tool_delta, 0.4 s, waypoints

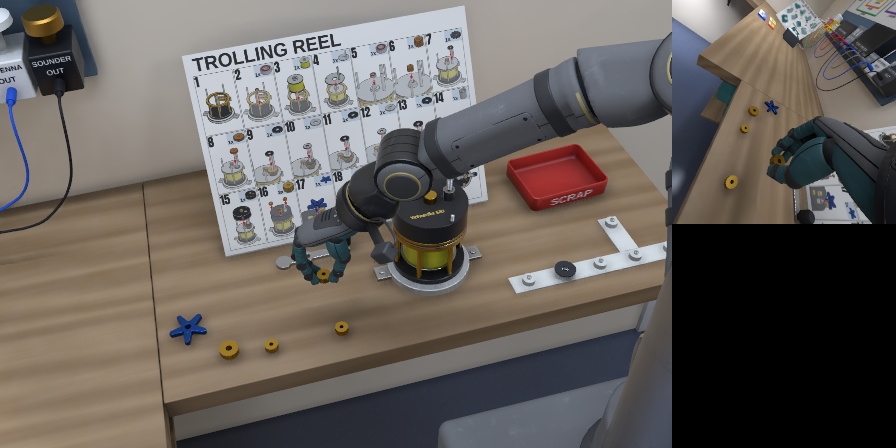R -58 736 649, 2 100 0, -97 2 24, 10, tips 13 27 104, 21 49 105, 6 51 104. Base. Camera 1658, -4 70 71, 100 6 0

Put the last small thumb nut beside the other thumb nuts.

R525515542499500526490t502513496i498492497m500494497 B500500500
